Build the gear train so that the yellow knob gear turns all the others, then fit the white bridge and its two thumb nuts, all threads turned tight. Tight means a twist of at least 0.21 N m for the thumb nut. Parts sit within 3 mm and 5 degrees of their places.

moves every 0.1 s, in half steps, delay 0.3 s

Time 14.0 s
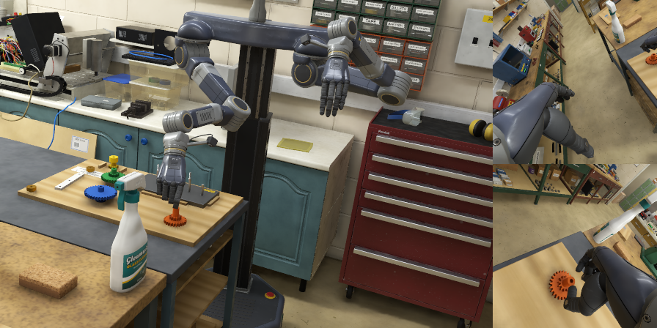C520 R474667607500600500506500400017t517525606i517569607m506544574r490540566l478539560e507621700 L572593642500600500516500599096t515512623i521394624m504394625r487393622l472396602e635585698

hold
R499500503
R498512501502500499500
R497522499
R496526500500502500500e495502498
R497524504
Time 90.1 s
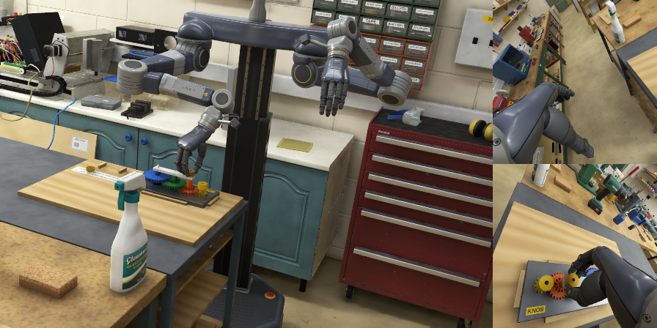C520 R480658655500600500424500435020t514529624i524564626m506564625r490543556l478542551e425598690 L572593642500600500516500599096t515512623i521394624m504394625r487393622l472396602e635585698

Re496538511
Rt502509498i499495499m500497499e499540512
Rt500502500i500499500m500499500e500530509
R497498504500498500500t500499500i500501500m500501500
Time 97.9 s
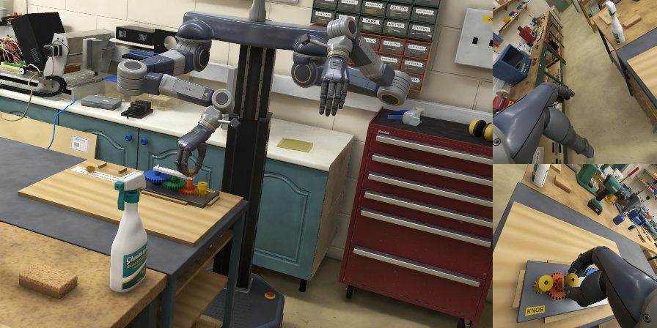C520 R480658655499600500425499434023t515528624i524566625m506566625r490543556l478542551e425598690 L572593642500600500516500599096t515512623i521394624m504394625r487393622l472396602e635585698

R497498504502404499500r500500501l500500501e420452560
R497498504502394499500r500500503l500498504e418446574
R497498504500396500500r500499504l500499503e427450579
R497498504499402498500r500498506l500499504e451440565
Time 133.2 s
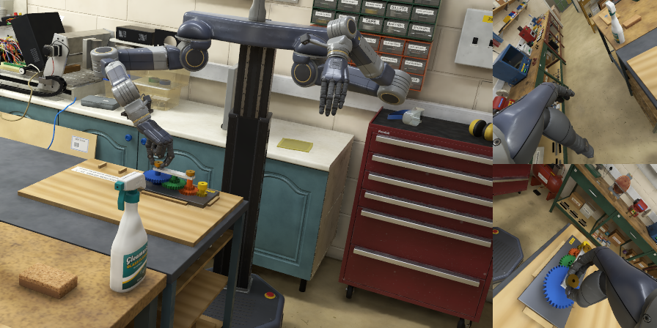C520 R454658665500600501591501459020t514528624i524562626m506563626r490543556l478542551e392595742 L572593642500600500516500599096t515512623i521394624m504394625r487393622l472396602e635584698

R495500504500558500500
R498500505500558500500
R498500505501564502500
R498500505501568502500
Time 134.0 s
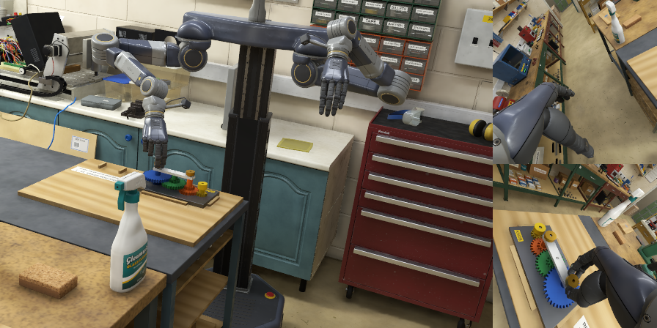C520 R454658665500600501511501401020t514528624i524562626m506564626r490543556l478542551e392594742 L572593642500600500516500599096t515512623i521394624m504394625r487393622l472396602e635584698

R500500504499604503500e563562390
R501500506502588504500e558530404
R503500505502568504500e542492420
R503500505501538502500
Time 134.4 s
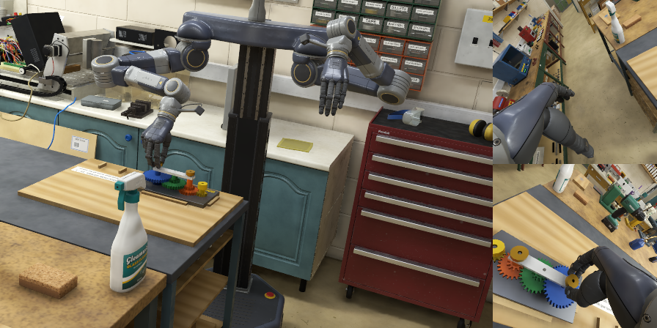C520 R453658665501600500441501420020t515527624i524561626m506563625r490543556l478542551e401609722 L571593642500600500516500599096t515512623i521394624m504394625r487393622l472396602e635584698

hold
hold
hold
R503500505502500499500t502511497i498492497m500495498e501486493
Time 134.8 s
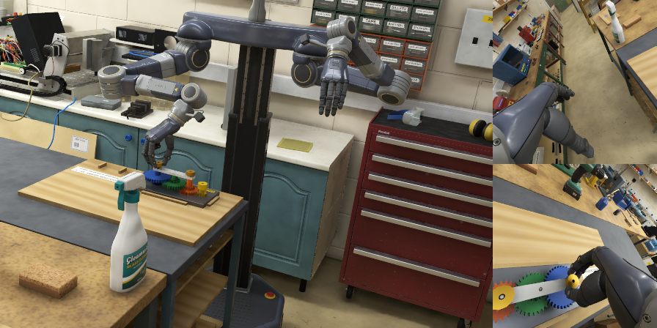C520 R453658665500600500413500450020t515527624i524561626m506563625r490543556l478542551e407609712 L572593642500600500516500599096t515512623i521394624m504394625r487393622l472396602e635584698

Rt501504499i499497499m500498499e499474489
R503500505501486502500t500499500i500501500m500501500e490468498
R503500505501468502500t500498500i500502500m500502500
R500500504502436499500t500496500i500502500m500503500e461454548
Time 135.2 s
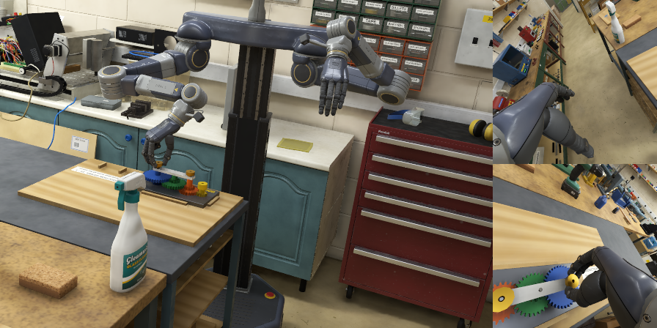C520 R453658665500600500413500451020t515527624i524562626m506563625r490543556l478542551e406606711 L572593642500600500516500599096t515512623i521394624m504394625r487393622l472396602e635584698

R499500503501408497500t500495500i500503500m500504500e443454589
R500498504500396500500i499508499m500505499r500498503l500499504
R498498505500396500500t500499500i499507499r500499503l500499503e456442607
R497500504500402500500i500503500m500502500r500498506l501498505
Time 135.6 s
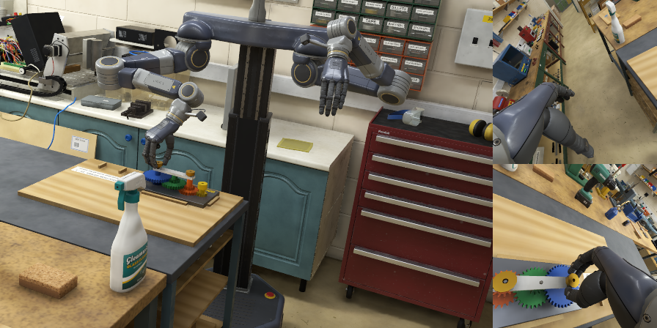C520 R453658665500600501436500423027t515524624i524565626m506567626r490543556l478542551e398597722 L572593642500600500516500599096t515512623i521394624m504394625r487393622l472396602e635585698

R499500503501408497500t500501500r500499504l500500503e491412551
R500498500501422497500i500499500r500500502l500500503
R499496498497442499500r500500502l500500502
R497496499497454499500r500500502e513446490
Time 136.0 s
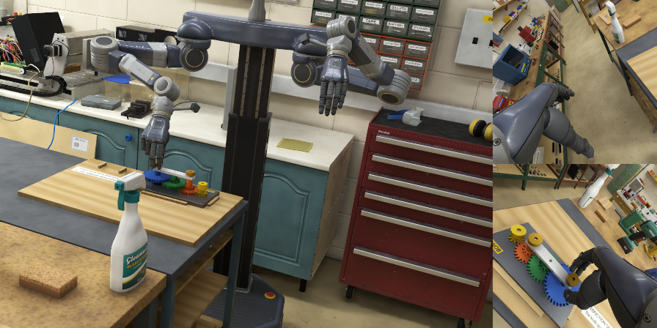C520 R454658666499600501507501400035t515522624i524572626m506571625r490541561l478540555e392582740 L571593642500600500516500599096t515512623i521394624m504394625r487393622l472396602e635585698

R497498499499456498500r500500502l501500501e502488499
R497498499499456498500r500500502l501500501e491544513
R501500502500448500500e485596520
R500500504500438500500l500499501e491622518
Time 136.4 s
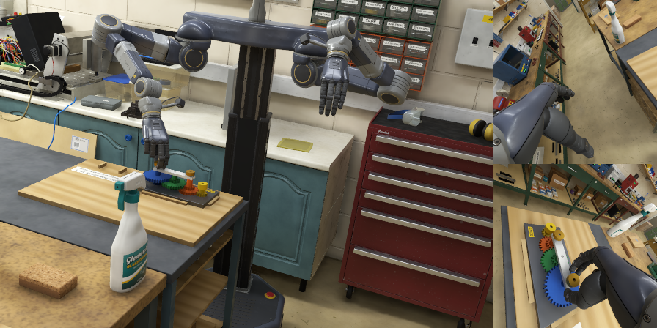C520 R453658665499600501549501413034t515523624i524571625m506571625r490541564l478540558e394570739 L572593642500600500516500599096t515512623i521394624m504394625r487393622l472396602e635584698

R499498503499434498500r500499501e504614498
R501500502500422500500
R503500501501406502500
R503500501500396500500e526518410
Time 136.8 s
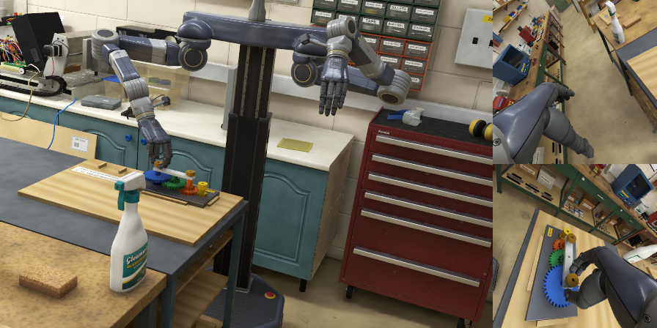C520 R453658665500600501580500440034t515523624i524571625m506571625r490541565l479539559e392593743 L571593642500600500516500599096t515512623i521394624m504394625r487393622l472396602e635584698

R501500502500394500500
R501498502500394500500e539492401
R501498502500394500500e546470401
R499498503499394503500
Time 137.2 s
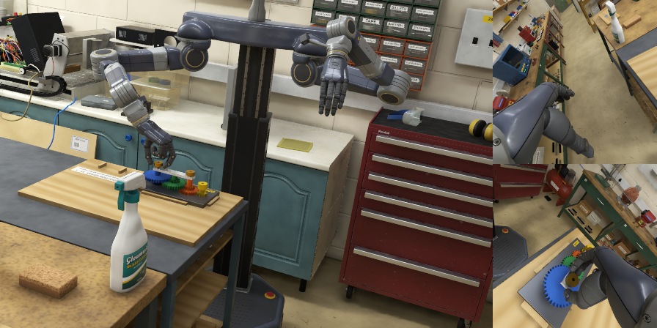C520 R453658665500600500600500508034t515523624i524571625m506571625r490540566l478539559e397599726 L572593642500600500516500599096t515512623i521394624m504394625r487393622l472396602e635584698

R501498502499394503500e557476415
R501500502500406500500
R499500503500424500500e542470449
R499500503500452500500e528460467
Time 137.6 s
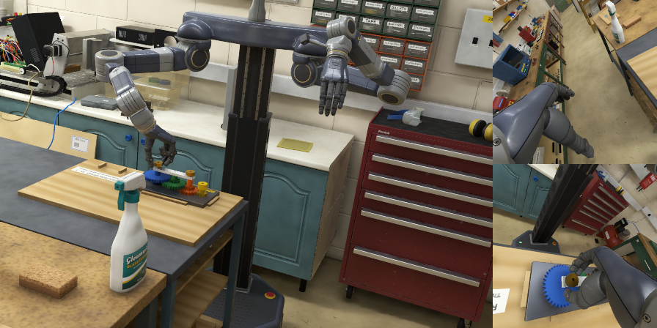C520 R453658665500600500562500578034t515523624i524571625m506571625r490540566l478539559e408594706 L572593642500600500516500599096t515512623i521394624m504394625r487393622l472396602e635584698

R499498503500480500500
hold
hold
hold
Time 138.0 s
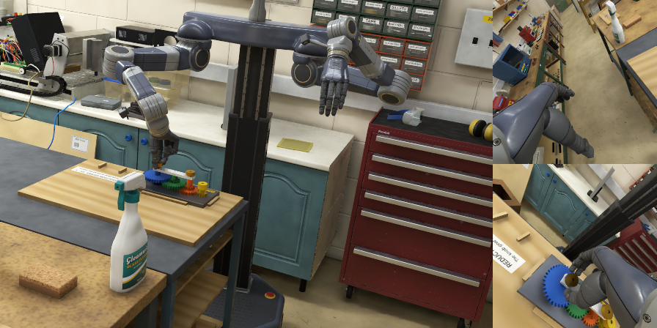C520 R454658665500600500519500598034t515523624i524571625m506571625r490540566l478539559e413588699 L572593642500600500516500599096t515512623i521394624m504394625r487393622l472396602e635584698

Re499512503
Re499526503
Re498532505
Rt500505500i500495500m500495500e501528502
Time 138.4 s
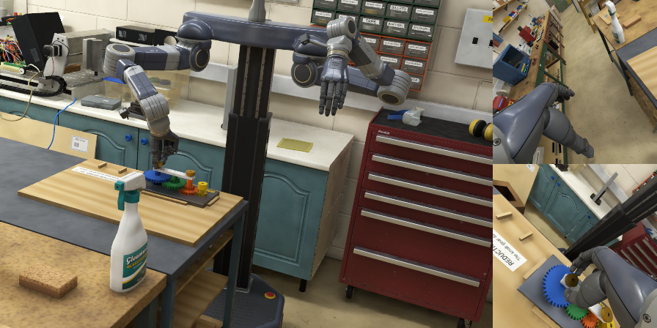C520 R453658665500600500518500598034t515523624i524571625m506571625r490540566l478539559e413589699 L572593642500600500516500599096t515512623i521394624m504394625r487393622l472396602e635584698

hold
Rt500505500i500495500m500495500
Rt500504500i500495500m500495500
Rt500499500i500499500m500499500
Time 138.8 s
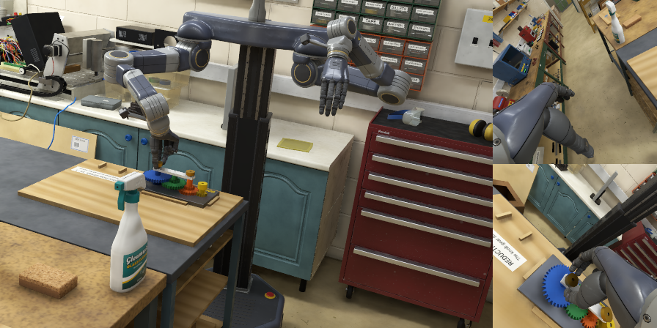C520 R453658665500600501518499598026t515526624i524567625m506567625r490540566l478539559e413594700 L572593642500600500516500599096t515512623i521394624m504394625r487393622l472396602e635584698

Rt500505499i499497499m500498499r500500499
R498500501498508501500t501511497i499495498m500495497r500500497l501501498
R498500501498522501500t501515496i499493498m500493497
R497500504500546500500t501513496r500500497l501501497
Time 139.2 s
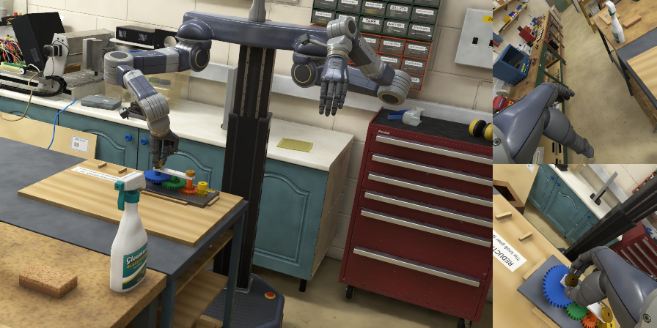C520 R453658665500600501518499598024t515527624i524566626m506566626r490540566l478539559e413594700 L572593642500600500516500599096t515512623i521394624m504394625r487393622l472396602e635584698

R497500504500578500500i499492498m499492497r500500497e465518543
R497498504498598501500r500500497l500500498
R497498504497604499500t503513497r500500497l500500498e450520577
R497500504499604498500r500500497l500500498
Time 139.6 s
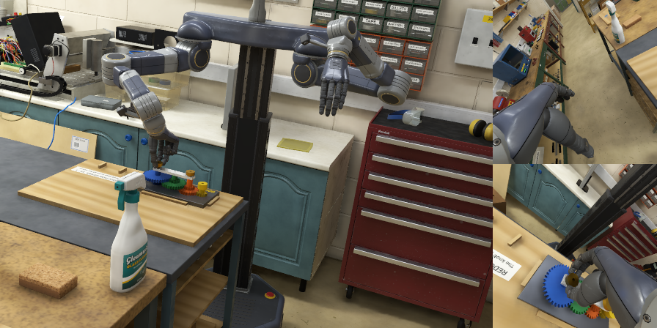C520 R453658665499600500552500585021t514529624i524565625m506565625r490540562l479540556e408596706 L572593642500600500516500599096t515512623i521394624m504394625r487393622l472396602e635584698

R499500503500604500500e456512594
R499500503498606501500m500493498r500501498l500501498
R497500504498606501500e469504599
R497500504497600499500e477488586
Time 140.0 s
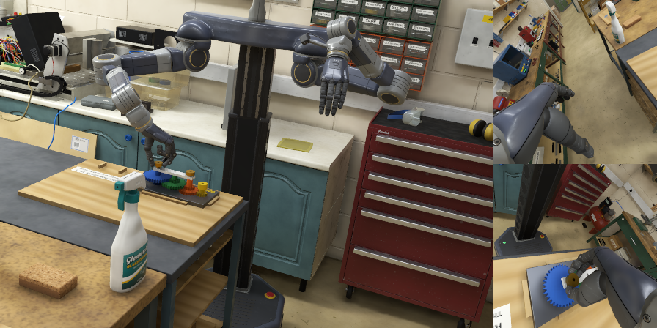C520 R453658665499600500597501522021t514529624i524564625m506565625r490540559l479540554e398600725 L572593642500600500516500599096t515512623i521394624m504394625r487393622l472396602e635585698

R499500503497592499500r499501499l500501498
R499500503498586501500
R499500503500576500500e491454527
R499500503500566500500t503512497r500502499e493446508
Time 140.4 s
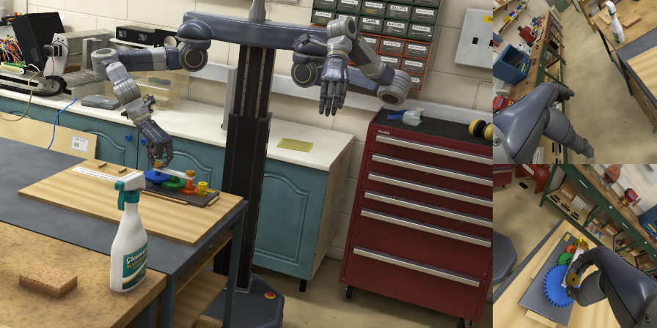C520 R453658665499600500586500448021t514529624i524565625m506565625r490541557l478541552e393598743 L572593642500600500516500599096t515512623i521394624m504394625r487393622l472396602e635584698

R500500504500562500500
R500500504500564500500
R500502504500570500500
R502500504500576500500
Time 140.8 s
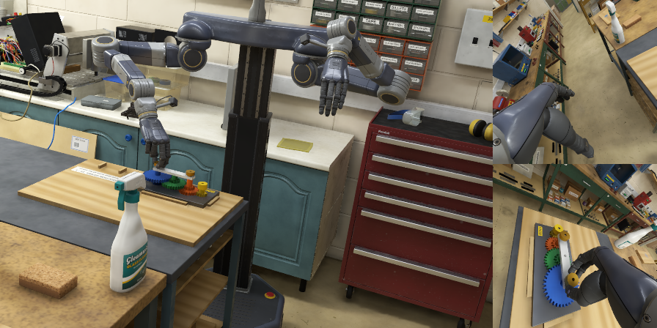C520 R453658665499600500548501412021t515529624i524565625m506564625r490543556l478542551e391589747 L572593642500600500516500599096t515512623i521394624m504394625r487393622l472396602e635585698

R501500502500586500500
R501500502498598501500
R501500502498604501500e548572400
R500500500500606500500
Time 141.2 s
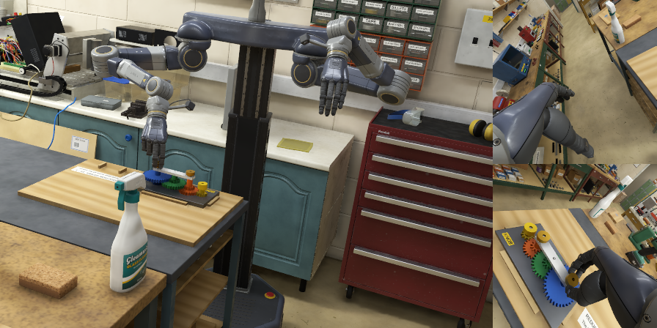C520 R453658665500600500492500400020t515529624i524565625m506564625r490543556l478542550e394603742 L571593642500600500516500599096t515512623i521394624m504394625r487393622l472396602e635585698

R501500502503594501500e563544399
R501500502503576501500t503514496m500495498e548506415
R499500503501548502500e529488444
R499500503501520502500
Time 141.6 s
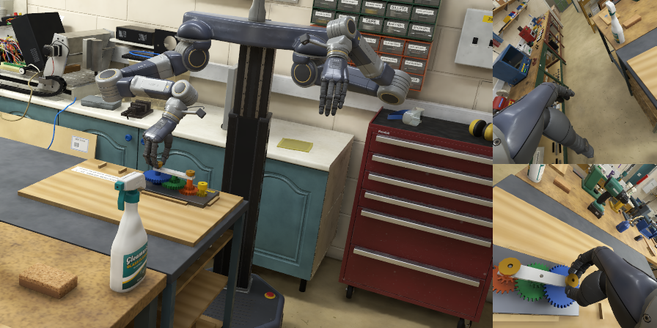C520 R453658665501600499421500439020t515529624i524564625m506564625r490543556l478542550e405616721 L572593642500600500516500599096t515512623i521394624m504394625r487393622l472396602e635584698

hold
R499500503
Rt503512496
Rt501506499i499497499m500498499e499488494
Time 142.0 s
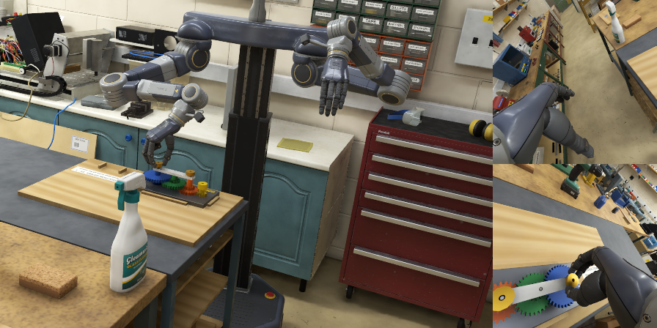C520 R453658665500600499413499451020t515529624i524564625m506564625r490543556l478542550e408615714 L572593642500600500516500599096t515512623i521394624m504394625r487393622l472396602e635584698

Rt500499500i500501500m500501500
R499498503500490500500t500498500i500502500m500502500e490472498
R499500503500476500500t500498500i500503500m500503500e479462508
R499500503500448500500t500497500i500504500m500504500
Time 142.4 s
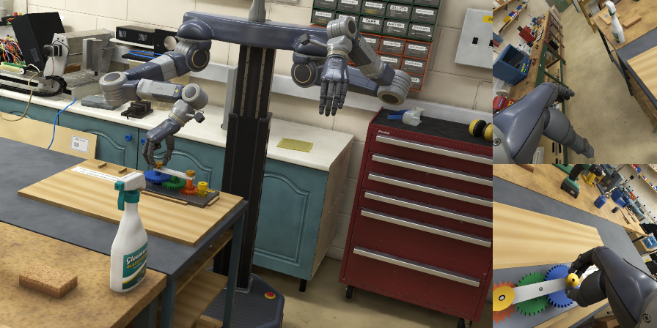C520 R453658665500600500413500451022t515528624i524565625m506565625r490543556l478542550e408614713 L572593642500600500516500599096t515512623i521394624m504394625r487393622l472396602e635584698

R499500503502416499500t500496500i500504500m500504500r500499502l500499501
R497498504500398500500t500497500r500498506l501498505
R498498505500394500500r500499504l500498504
R500498504500398500500r500497504l500500504e461428596
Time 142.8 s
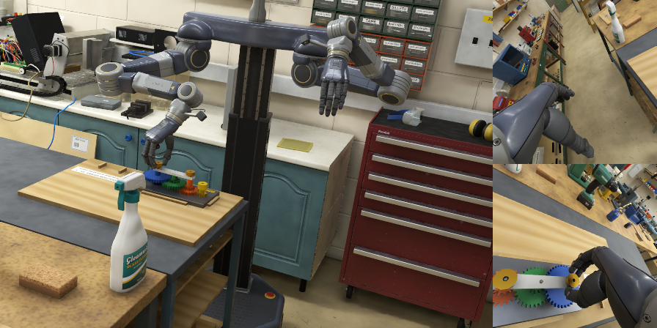C520 R453658665500600500438500421030t515524624i524569625m506569625r490543556l478542551e400605722 L572593642500600500516500599096t515512623i521394624m504394625r487393622l472396602e635585698

R499498503499406498500m501501500r500498504l500499504
R498498501499416498500l501499504
R500498500499434498500r500500502
R500498500499448498500r500500502
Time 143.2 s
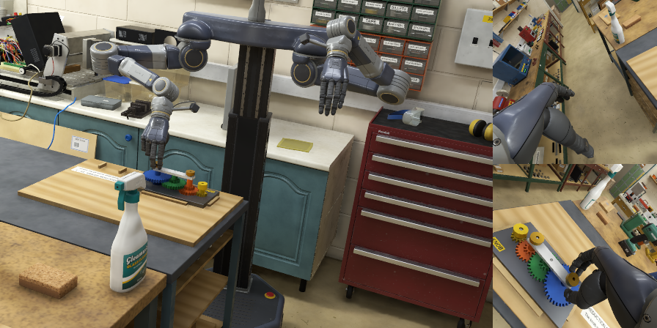C520 R453658666499600501511501401033t515523624i524570625m506570625r490540563l478540556e392590742 L571593642500600500516500599096t515512623i521394624m504394625r487393622l472396602e635584698

R499498498499452498500r500501501l500500501
R497496499500452500500r500501501e504480489
R498498501500448500500
R501500502500442500500
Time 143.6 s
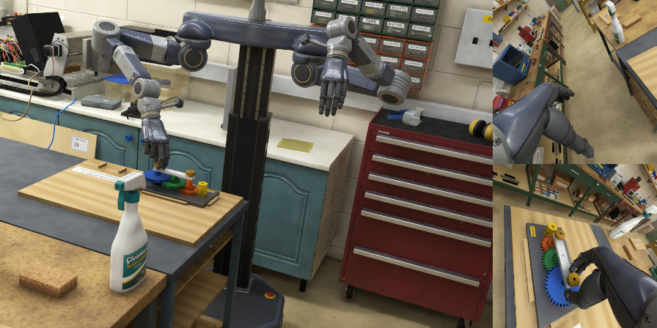C520 R453658665499600500553501415033t515523624i524570625m507571625r490540565l479539559e393575741 L572593642500600500516500599096t515512623i521394624m504394625r487393622l472396602e635584698

R501500502499440498500e496566491
R501498502500430500500
R501498502500412500500e514552445
R503500501500398500500e522534421
